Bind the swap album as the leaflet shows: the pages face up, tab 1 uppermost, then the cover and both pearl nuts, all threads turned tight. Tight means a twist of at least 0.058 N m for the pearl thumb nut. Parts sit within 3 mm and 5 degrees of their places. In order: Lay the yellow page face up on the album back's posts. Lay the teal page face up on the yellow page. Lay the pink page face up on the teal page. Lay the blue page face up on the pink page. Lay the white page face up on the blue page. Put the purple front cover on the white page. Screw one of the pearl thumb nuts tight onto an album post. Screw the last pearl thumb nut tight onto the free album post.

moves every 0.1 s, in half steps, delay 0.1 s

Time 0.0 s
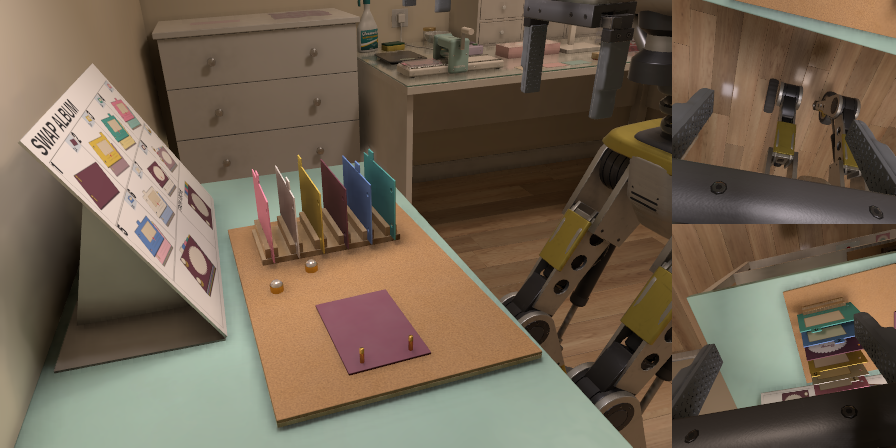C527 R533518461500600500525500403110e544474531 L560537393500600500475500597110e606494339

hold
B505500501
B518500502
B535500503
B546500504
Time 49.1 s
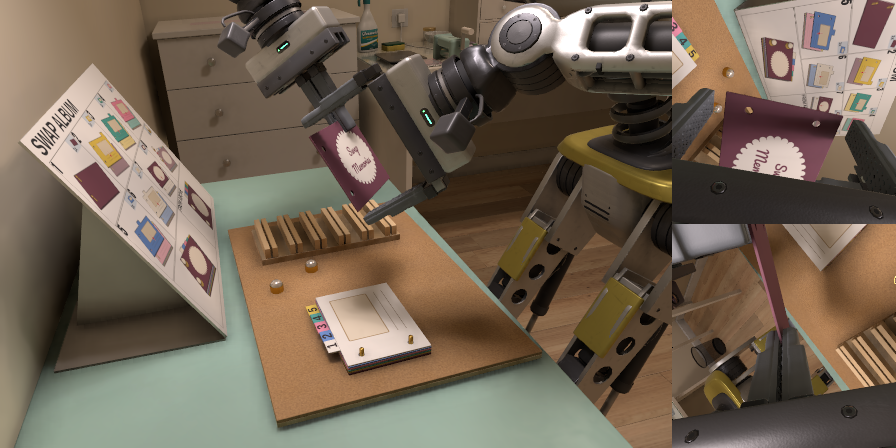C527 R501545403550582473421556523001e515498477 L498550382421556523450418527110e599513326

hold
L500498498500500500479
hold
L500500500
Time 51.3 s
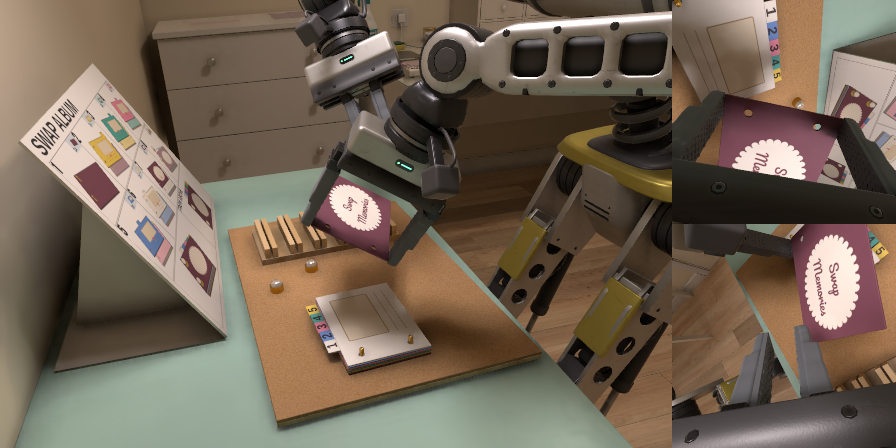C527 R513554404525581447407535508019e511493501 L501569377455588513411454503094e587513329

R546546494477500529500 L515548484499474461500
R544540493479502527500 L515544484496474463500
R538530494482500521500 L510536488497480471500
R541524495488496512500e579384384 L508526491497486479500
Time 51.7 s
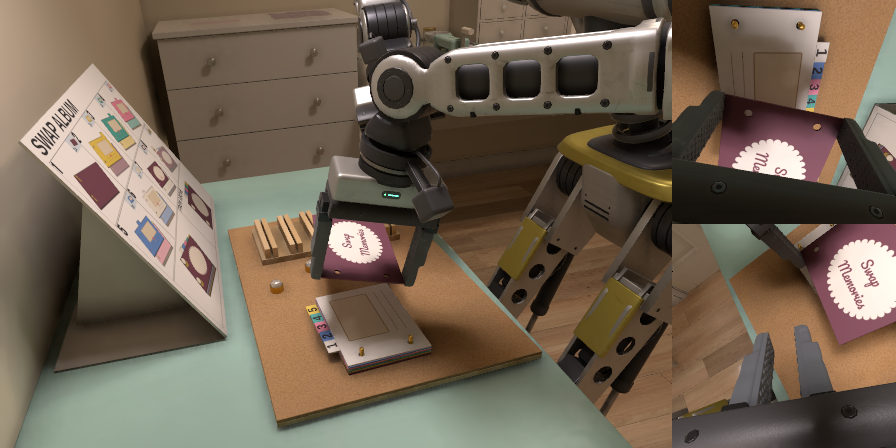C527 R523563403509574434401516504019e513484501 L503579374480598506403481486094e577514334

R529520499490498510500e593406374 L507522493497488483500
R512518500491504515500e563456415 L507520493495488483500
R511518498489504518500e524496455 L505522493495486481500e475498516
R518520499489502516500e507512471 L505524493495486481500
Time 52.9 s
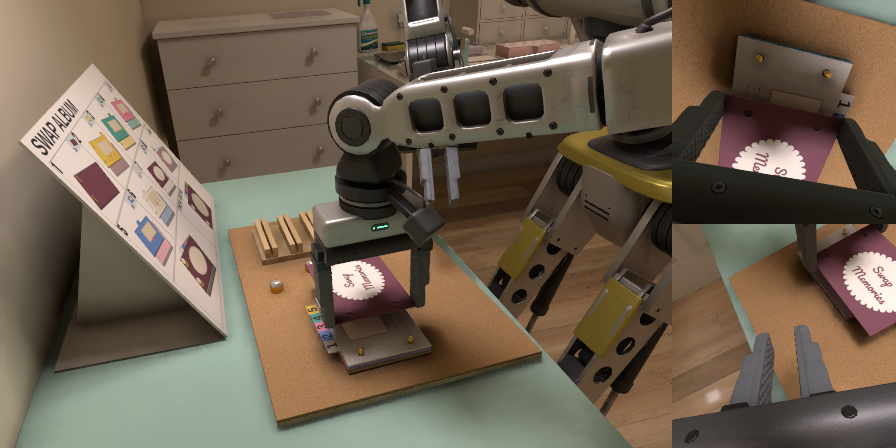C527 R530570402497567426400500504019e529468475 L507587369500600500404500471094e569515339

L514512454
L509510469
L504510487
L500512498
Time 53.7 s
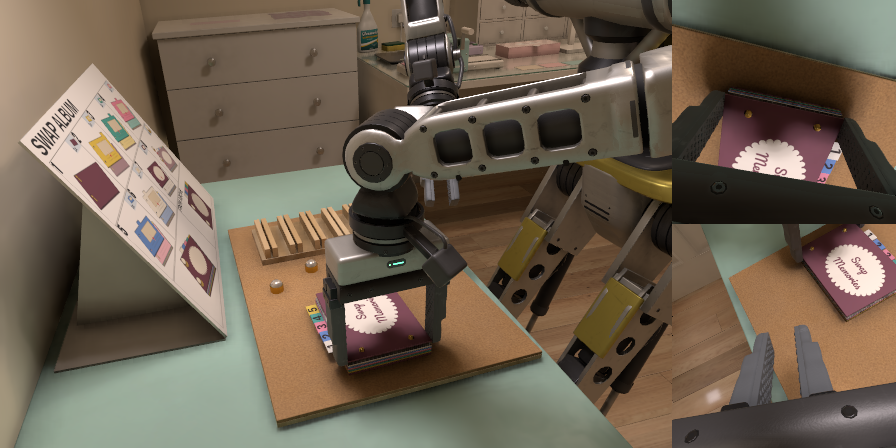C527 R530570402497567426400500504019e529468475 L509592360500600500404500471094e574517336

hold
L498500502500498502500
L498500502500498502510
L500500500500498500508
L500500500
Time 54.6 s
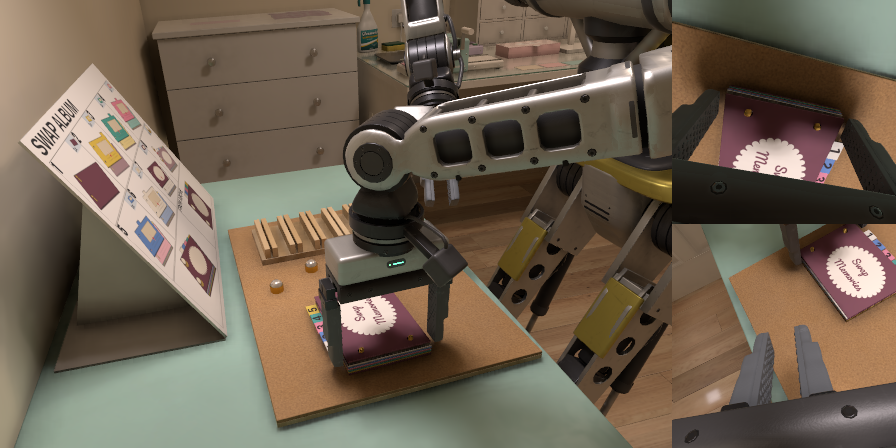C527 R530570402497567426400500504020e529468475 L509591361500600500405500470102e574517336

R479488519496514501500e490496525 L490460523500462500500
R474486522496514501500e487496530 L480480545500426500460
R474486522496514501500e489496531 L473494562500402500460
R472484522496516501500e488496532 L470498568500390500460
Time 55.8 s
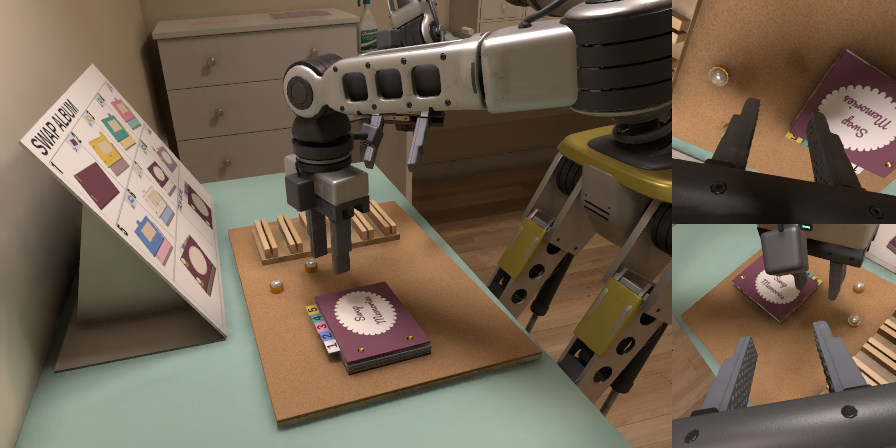C527 R514561416471559425407500536048e523466493 L493584395500600500563500423040e553517356

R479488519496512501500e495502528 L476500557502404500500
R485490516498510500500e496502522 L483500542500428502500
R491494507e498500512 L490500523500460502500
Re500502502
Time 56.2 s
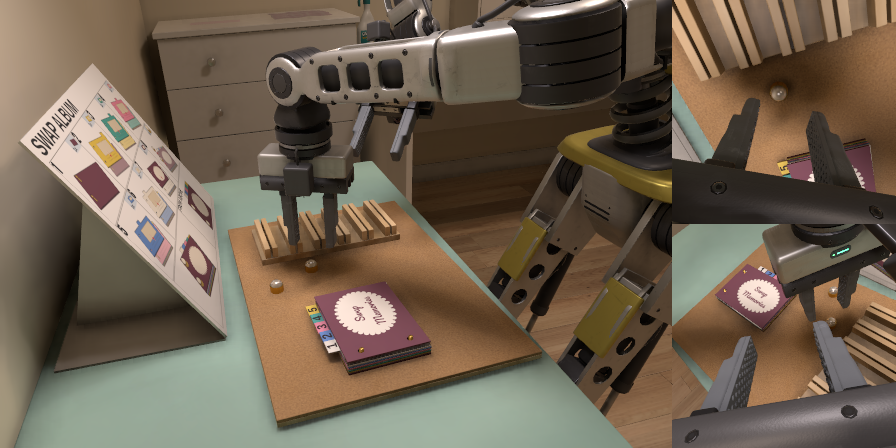C527 R510558420464557426410500544048e522467500 L488584407500600500598500482040e547518366

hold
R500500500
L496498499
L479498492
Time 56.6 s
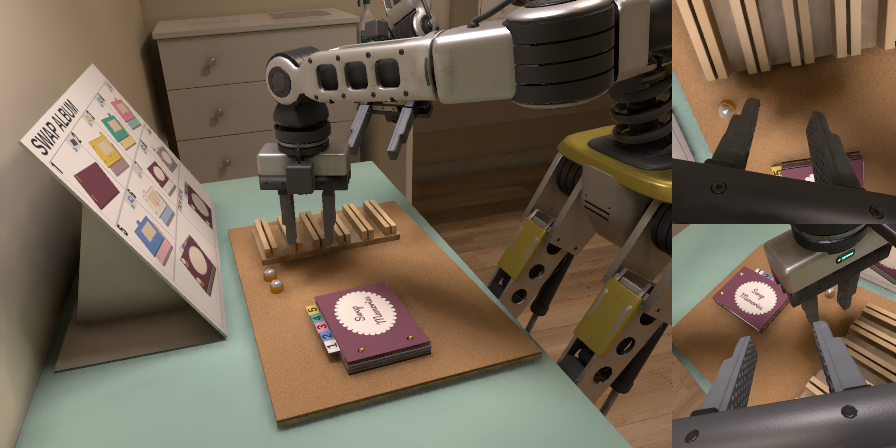C527 R509558420463557426410500544048e522467500 L488584408500600500599500488040e546519367

L460500485
L446500481
L443502478
L456510482
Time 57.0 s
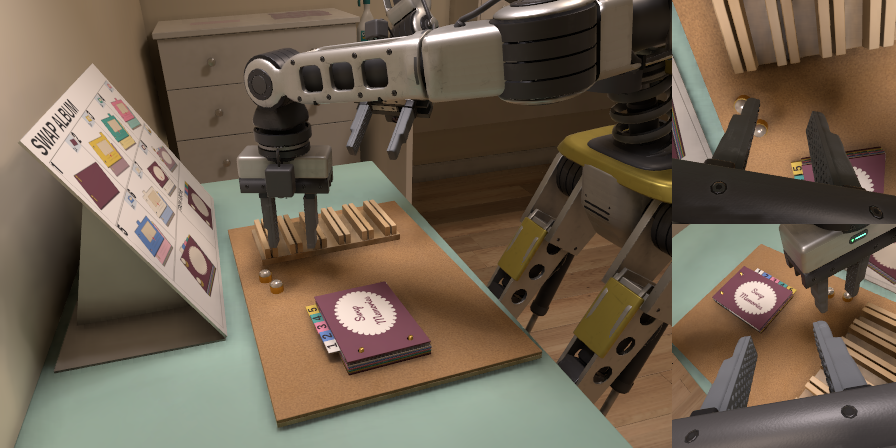C527 R509558420463557426410500544048e522467500 L480584406500600500599500487040e544519373

L473520489
L487528496
L496532499
L500534500
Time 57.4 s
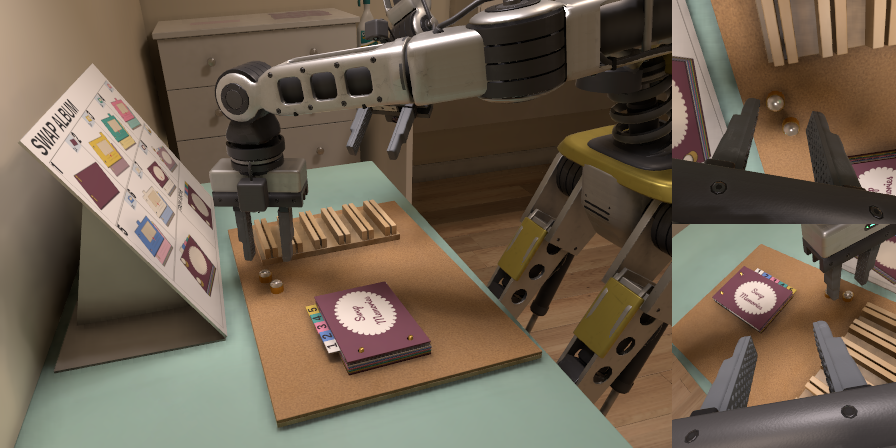C527 R509558420463557426410500544048e522467500 L474588403500600500599500487040e542521381

L500530500
L500522500
L500512500
hold
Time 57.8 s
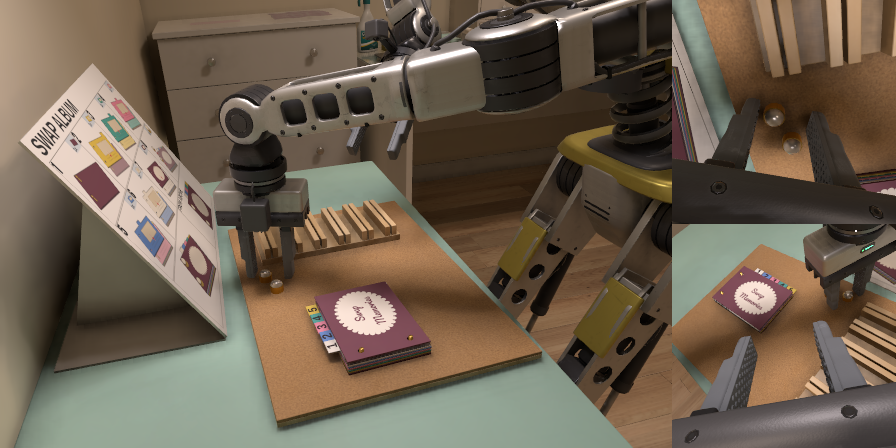C527 R509558420464557426410500544048e522467500 L474594403500600500599500487040e542524383

L500502500
L500500500500500500460
L500500500
hold
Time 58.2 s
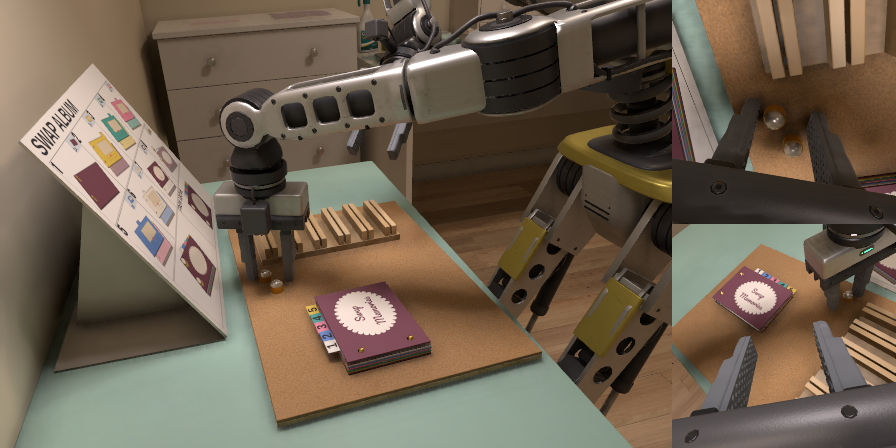C527 R509558420464557426410500544048e522467500 L474595403500600500599500487039e542524384

hold
hold
hold
R499510484498500502500e490518490 L500476500
R494522464e479536480 L505454497500498500500
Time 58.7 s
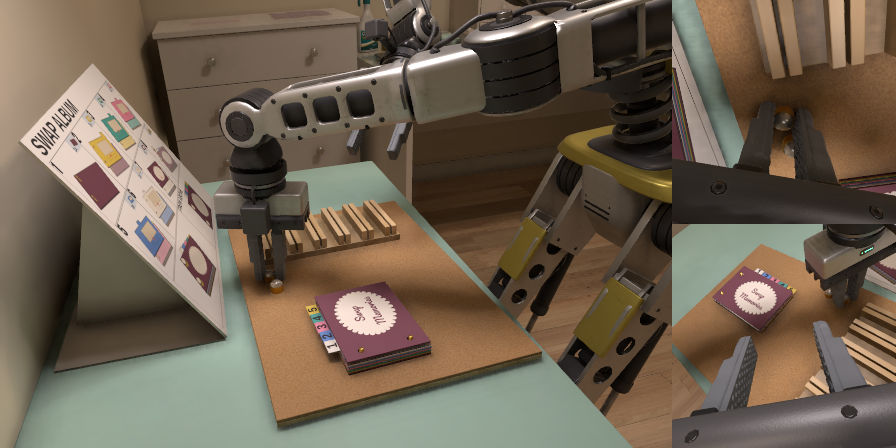C527 R509558420463556426410500544048e522467500 L474594403500600500599500487017e542524384

R492530452500500500500e474548475 L522454475500486500500
R491532446e472556475 L547472453500474498500
R491534444e474562475 L563484438500468498500
R489536443e478564476 L572490433500464498500
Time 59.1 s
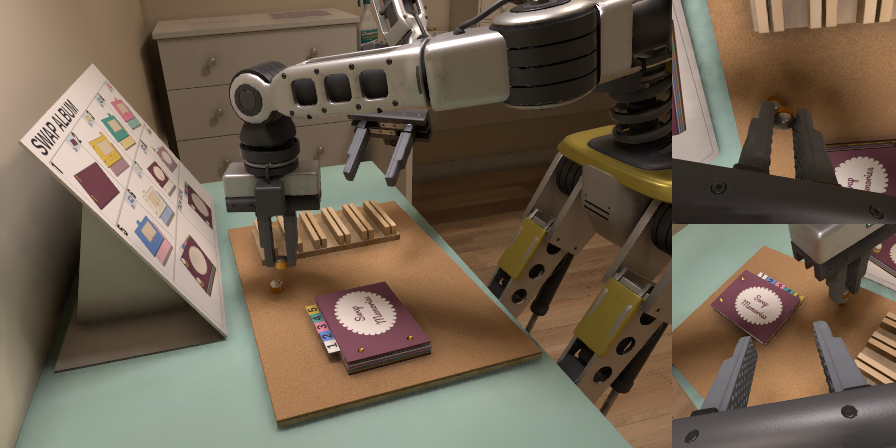C527 R507565409463556426410500544048e517477495 L480586397499600500600501500017e545520371

R489536443e482564475 L575492430500462498500
R489534443e490558466 L575492430500460498500
R489534443e497548459 L575494430500460498500
R491534444 L573494429500462500500
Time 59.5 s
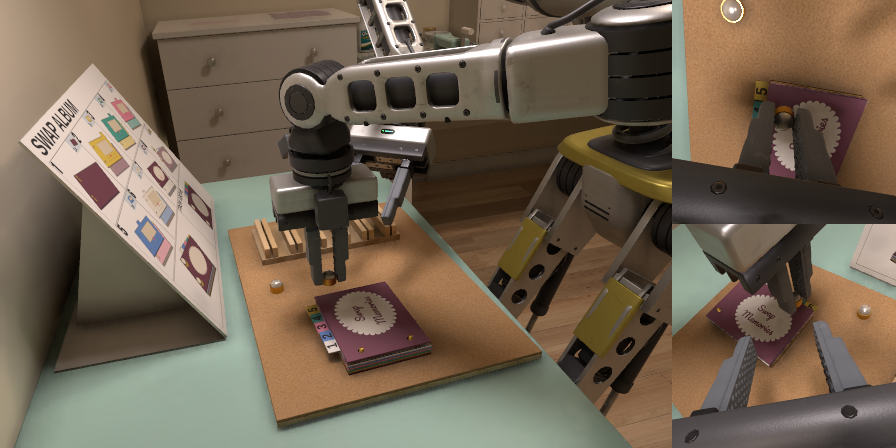C527 R505573397463556426410500544048e513490489 L496584382500600500596500528017e557518351

R491534444 L573494427500462500500
R491534446 L571492431500462498500e575486444
R492528454e506540466 L560494443500468498500e564486456
R494520466e503536482 L544496459500476498500
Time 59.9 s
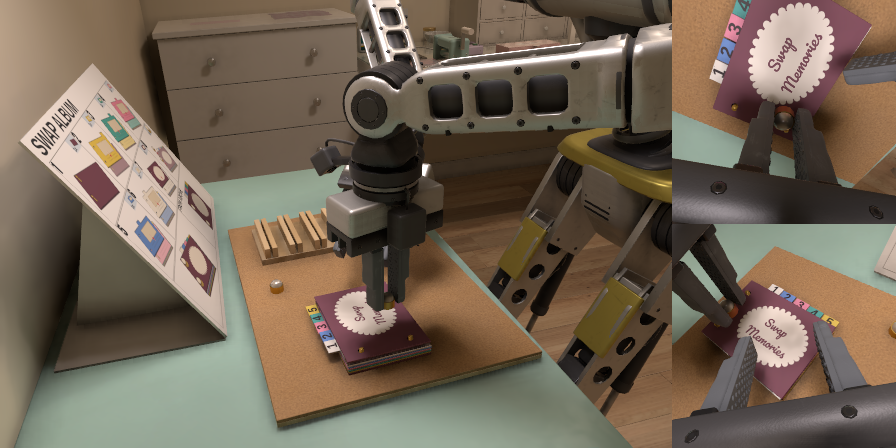C527 R503580385463556426410500544048e515498479 L511582367500600500585500553017e573516336

R497512483e501522492 L524498478
Re500506498 L507498493500496500500
L500500500
hold
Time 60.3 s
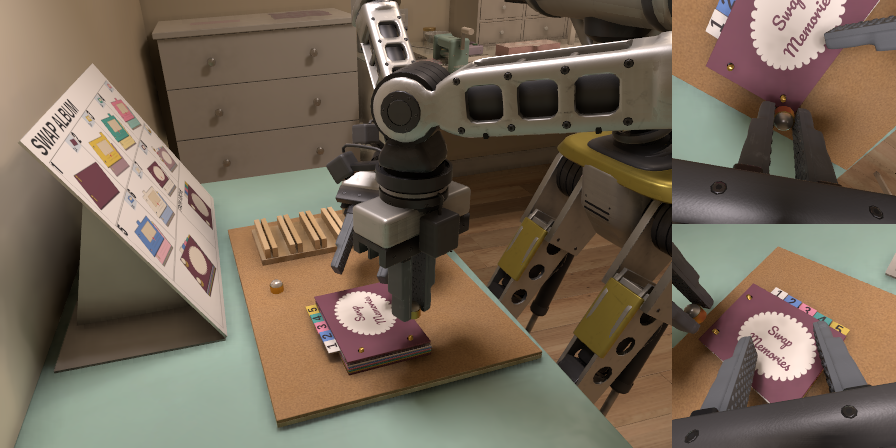C527 R503582382463556426410500544048e515503476 L516582363500600500580500560017e580515332

hold
hold
R498514500
R498528500e495538507
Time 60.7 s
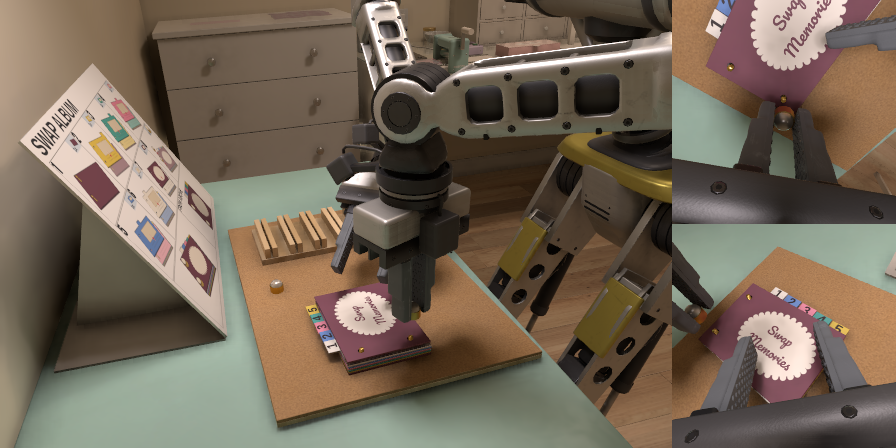C527 R503582382463556426410500544048e515503476 L516582363500600500580500560017e580515332

R500532500e494544509
R500528502e497540508
R502522500
R504514499
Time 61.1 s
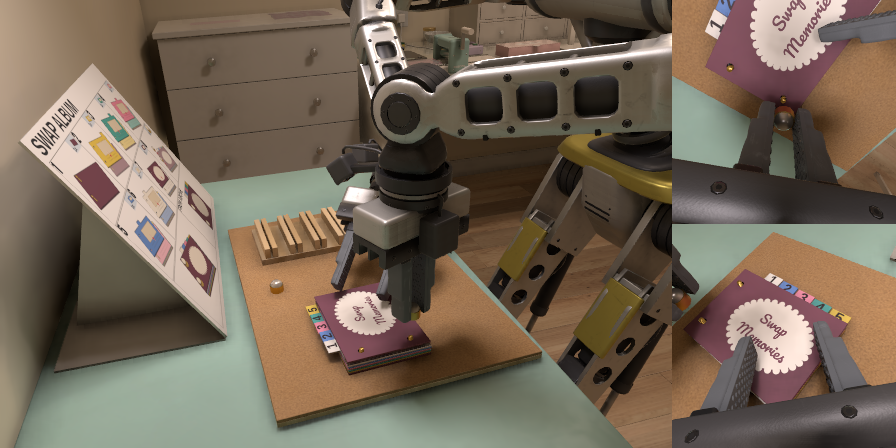C527 R502589382463556426410500544048e514511477 L515582363500600500580500560017e580515332

R504508499
R502508498
R502508498
hold
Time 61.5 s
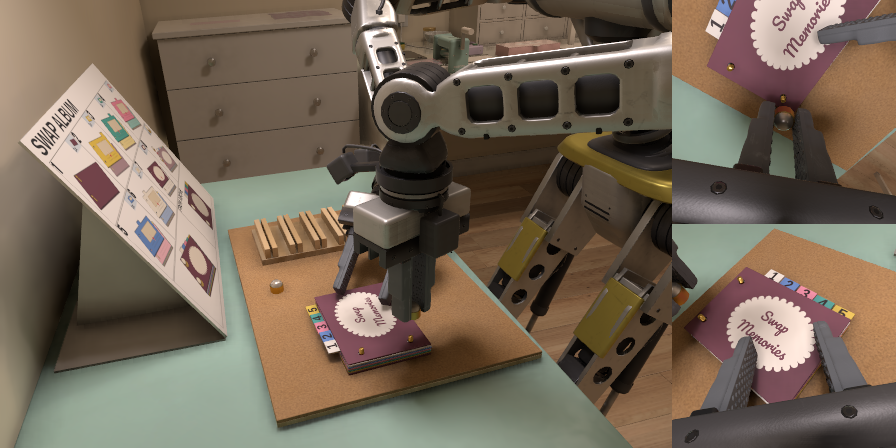C527 R503589381463555425410500544048e514513478 L516582363500600500580500560017e580515332

R502506498
R502506500
hold
hold
R502510500 L498512500500492500500
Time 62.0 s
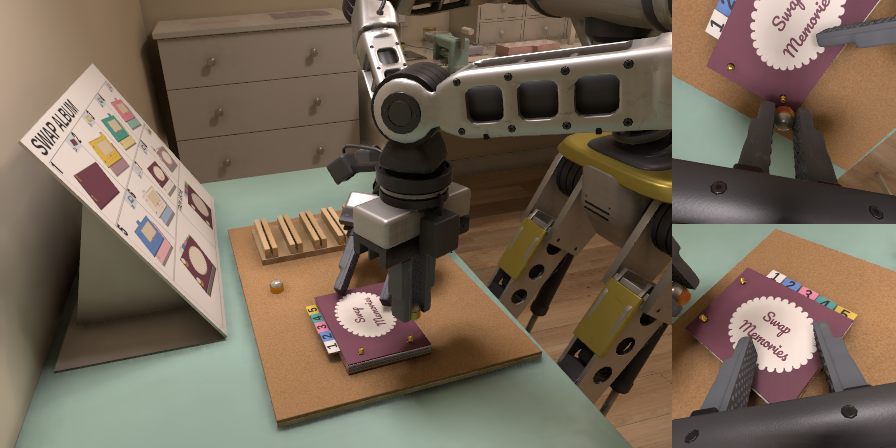C527 R503589381463555425410500544048e514513477 L516582363500600500580500560017e580515332

R502514500 L498522500500484500500
R502520502 L498530500500478500500
R502522502 L498530500500478500500
R502524502 L498524500500484500500
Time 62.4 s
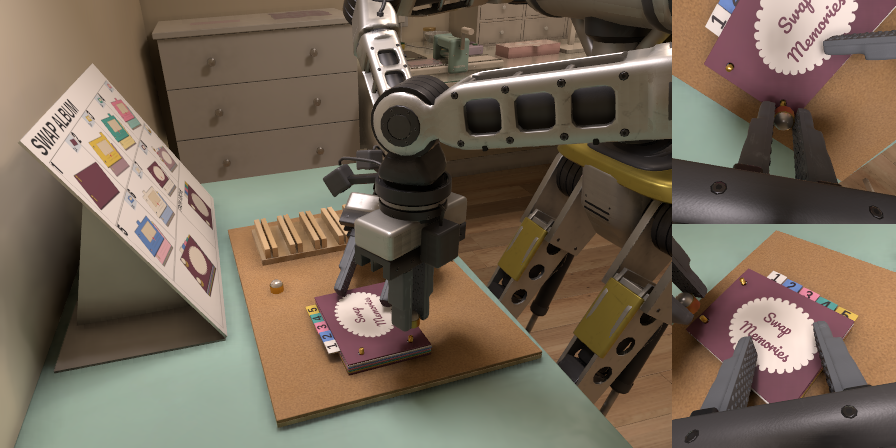C527 R503589381463554425410500544048e514514477 L515586363500600500574500568017e579517333

L498518500500490500500
L498514500
L498510500500506498500
L500506500502546498500
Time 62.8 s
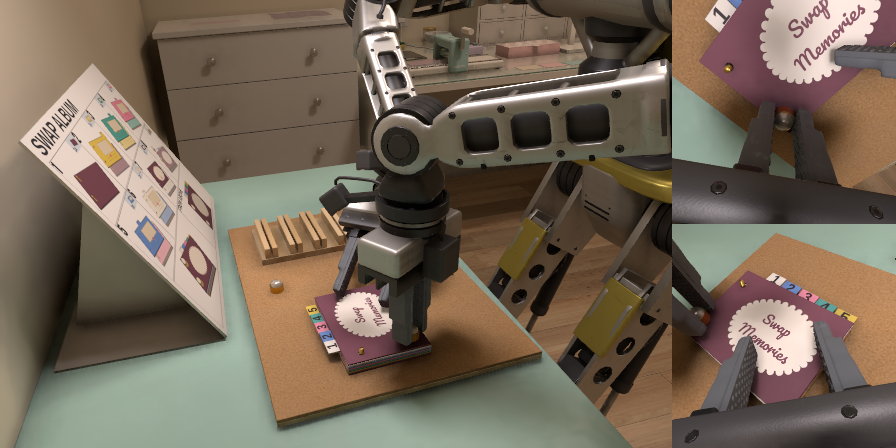C527 R503589381462553424410499544048e514515477 L515590363500600499568501574017e579518333

L500504500502590500500
L500504500500610500500e502492498
L502504500500614500500
R503524505 L502504500500616498500
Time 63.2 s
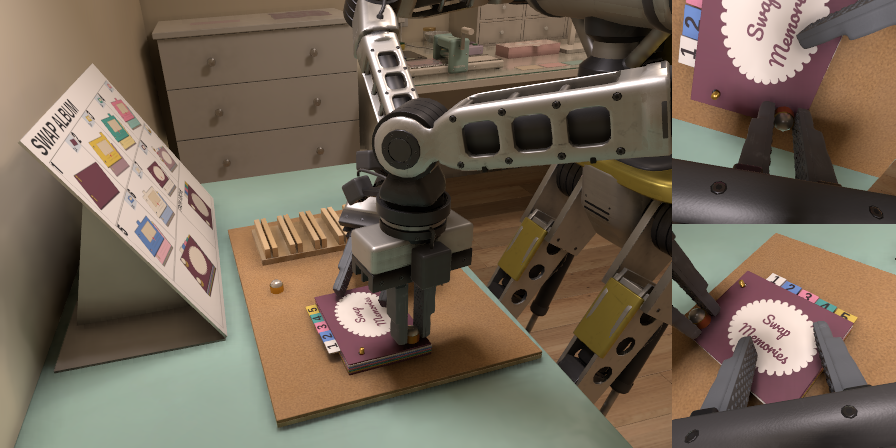C527 R503589381462553424410499544048e514515477 L515590364500600500596500530017e579518333

L502504500500616498500
L502504498500614500500
L502504498500614500500
L500504498500614498500e498490500
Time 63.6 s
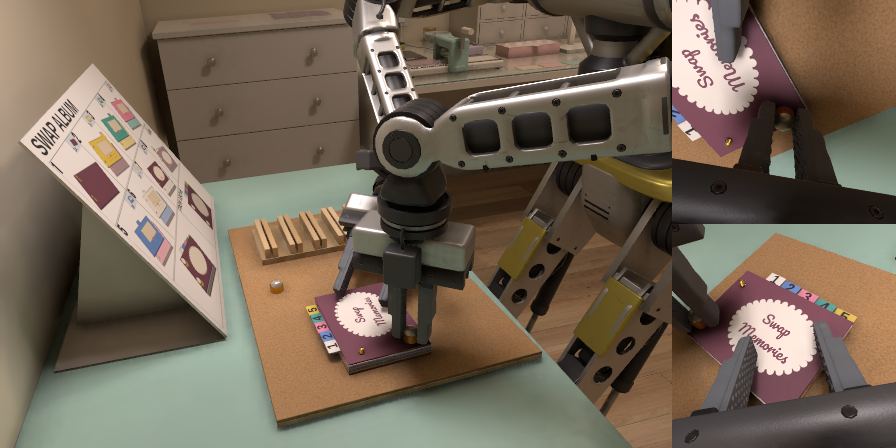C527 R503589381462553424410500544048e514515478 L516590363500600500586500448017e579517333

L500504498500614498500
L500504498500614500500
L500504498500614500500
L501504496500614498500
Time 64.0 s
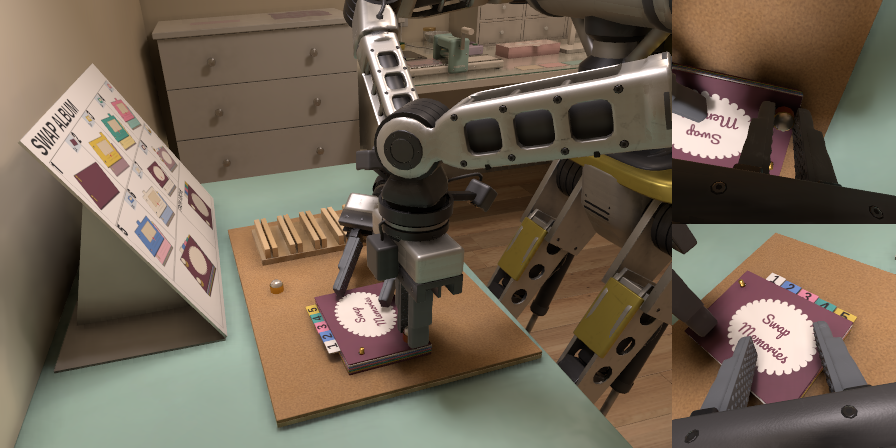C527 R503589381462553424410500544048e514515478 L516590363500600500519500402017e579516333

L501504496500614498500
L498504498500614500500
L498504498500614500500e496492501
L498504498500614500500
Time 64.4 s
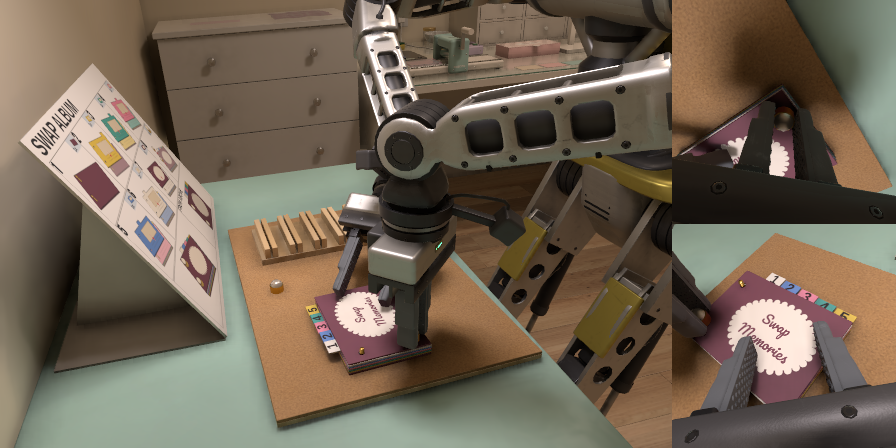C527 R503589381462553424410500544048e514515478 L516590363500600500440500420017e579516333

L498504498498614498500
L498504498498614498500
L498504498500614500500
L498504500500614500500
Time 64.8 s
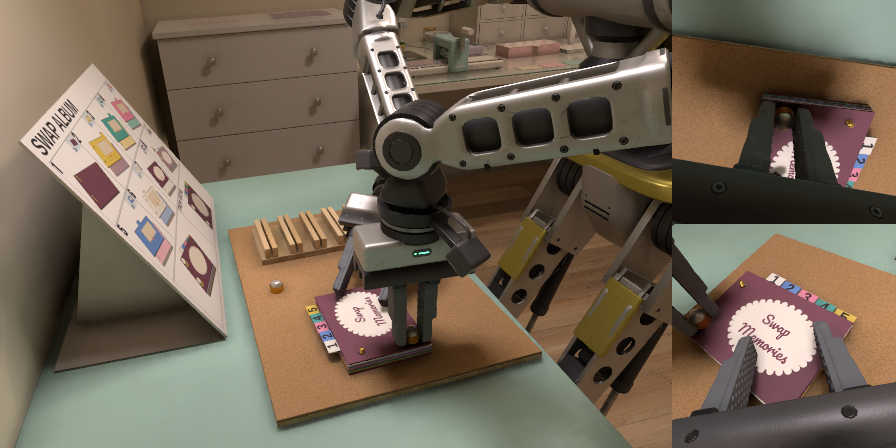C527 R503589381462553424410499544048e514515478 L516590363500600500400500491017e578515333

L498504500500614498500
L498504500500614498500e493494503
L498504500500614498500
L498504500500614500500
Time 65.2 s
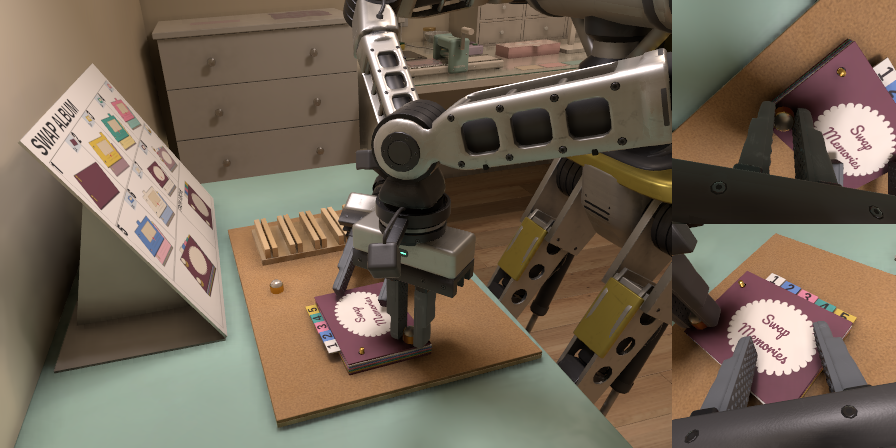C527 R503589381462553424410499544048e514515478 L515590363500600500427500568017e578515333

L498504500500614500500
L498504500500614500500
L498504502500606500500
L498504500500568500500
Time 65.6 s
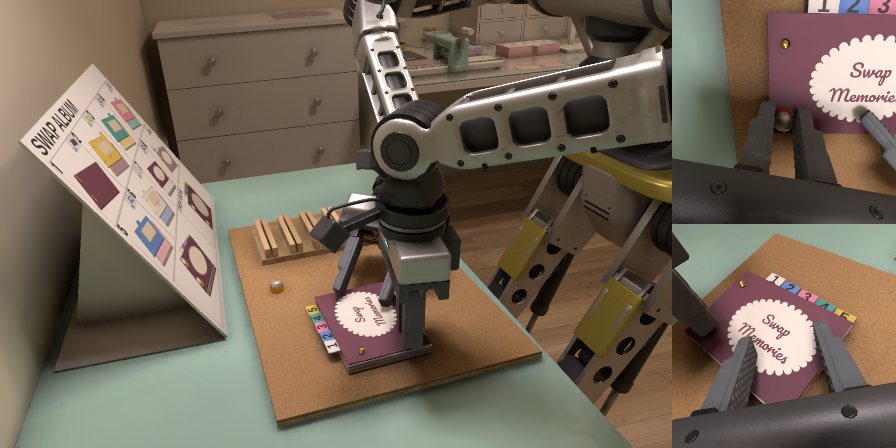C527 R503589381462553424410499544048e514515478 L515590363500600500501500600017e578515334

hold
L498504500500504500500
hold
L498504500500494500510
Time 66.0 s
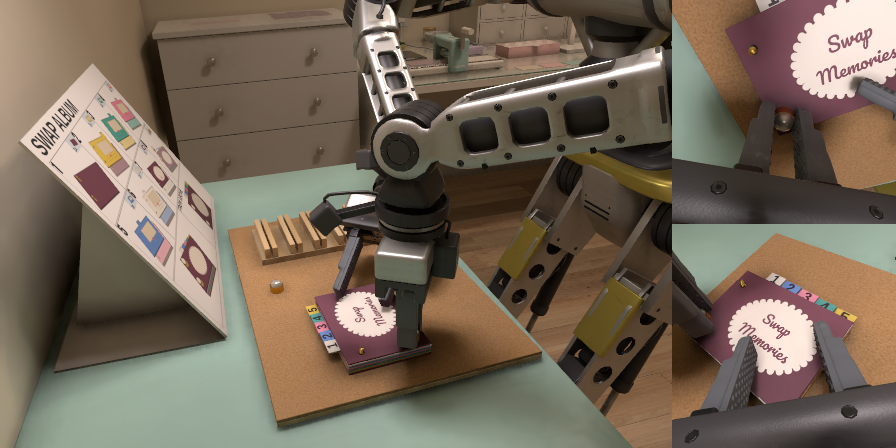C527 R503589381462553424410500544048e514515478 L515590363500600500531500595017e578515334

L498502500500454500506e496492501
L498500498500408500500
L498498498500384500500
L500502498500378500500
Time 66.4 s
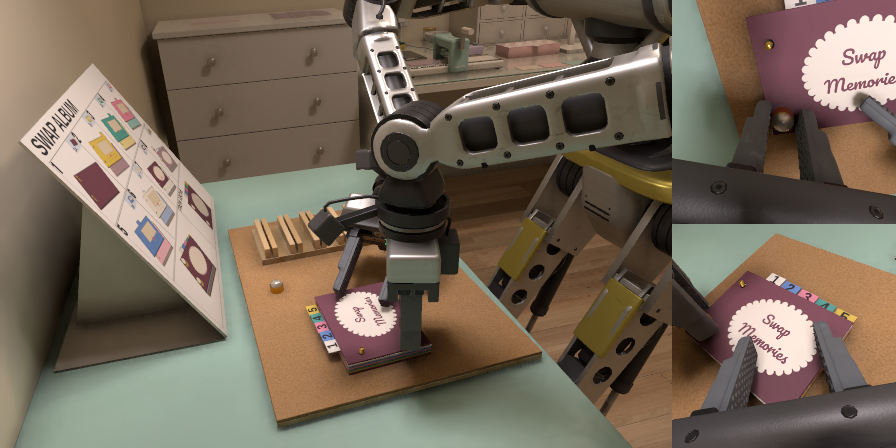C527 R503589381462553424410500544048e514515478 L515590363500600500499500600023e577514334

L500502498500378500500
L500500498502378500500
L500500498502378500500
L500502498500378500500e500498500
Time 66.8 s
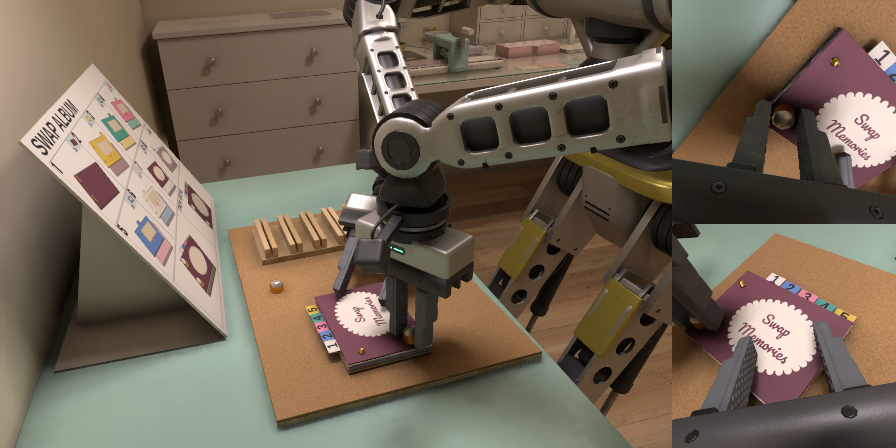C527 R503589381462553424410500544048e514515478 L516590363500600500421500562023e578515333

L498504500500378500500
L496502499500378500500
L498502498502378500500
L498502500502378500500
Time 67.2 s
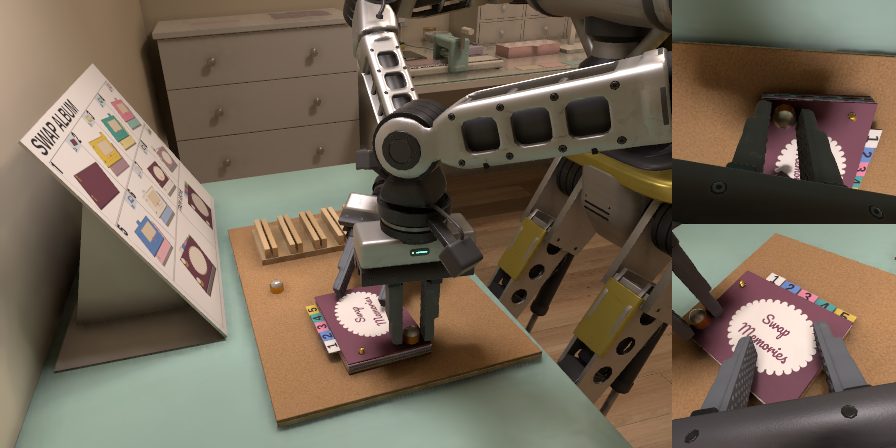C527 R503589381462553424410500544048e514515478 L516590363500600500403500477023e578515333

L500502500500378500500e500500500
L498502500500378500500
L498502500500378500500
L498504498500378500500
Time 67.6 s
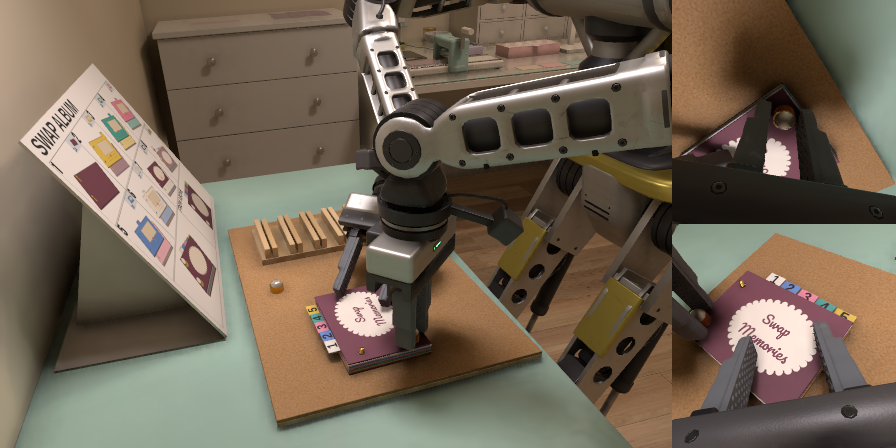C527 R503589381462553424410500544048e514515478 L516590363500600500457500410023e579516333

L498502498500378500500e500500500
L498502498500378500500
L498502500502378500500
L498502500502378500500
